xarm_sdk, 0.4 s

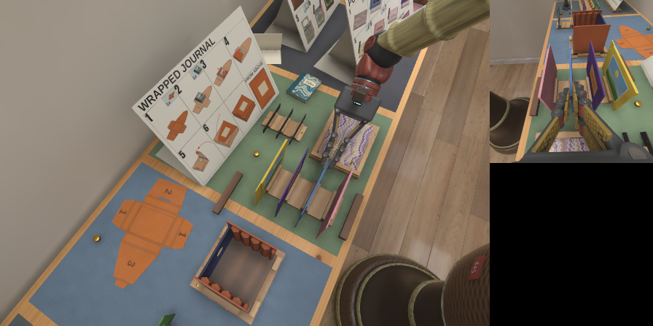R 590 -23 122, -11 76 -64, 99 14 -1, 4. Base. Camera 551 351 747, 29 -34 -89, -79 -61 -3
arm.set_servo_cartesian([590.3, -23.1, 121.8, -179.2, -50.1, 97.3])
arm.set_gripper_position(29)
base.move(0.0, 0.0, 0.0)

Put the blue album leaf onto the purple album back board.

arm.set_servo_cartesian([591.5, -37.6, 158.5, -176.7, -51.5, 93.5])
arm.set_gripper_position(2)
base.move(0.0, -0.1, 0.0)
